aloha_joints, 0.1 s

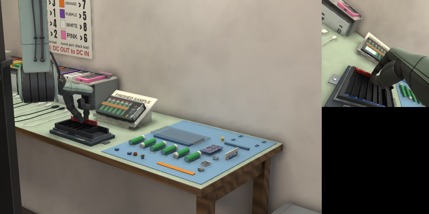R joints -119 -10 100 -47 -72 71, 18 418 53, 15 16 -97, 55 80 22, 0, tips 19 47 148, 22 65 150, 8 54 76, -13 51 68. Torso joints 800. Camera 740 -1200 596, -25 93 -28, 96 26 0
[-2.073, -0.172, 1.752, -0.819, -1.251, 1.235, 0.00, 0.019, 0.047, 0.148, 0.022, 0.065, 0.150, 0.008, 0.054, 0.076, -0.013, 0.051, 0.068, 0.800]

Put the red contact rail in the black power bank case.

[-2.039, -0.192, 1.760, -0.787, -1.182, 1.246, 0.00, 0.022, 0.059, 0.144, 0.024, 0.053, 0.146, 0.008, 0.053, 0.076, -0.013, 0.051, 0.068, 0.800]
